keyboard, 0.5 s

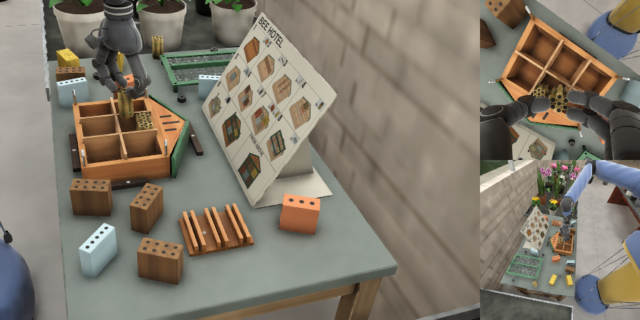R -223 610 1054, 0 100 -3, -74 2 67, 25, tips 0 -27 159, 15 20 160, -15 21 160. Base. Camera 754, 4 60 80, 100 -7 0

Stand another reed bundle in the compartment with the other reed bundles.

> d2 f6 s2 k1 x15
